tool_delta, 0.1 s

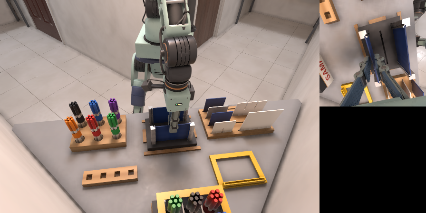R 44 508 388, 0 100 0, -12 0 99, 13. Base. Camera 625, 0 73 68, 100 0 0

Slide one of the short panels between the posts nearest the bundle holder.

R499500482500500500500 B500500500
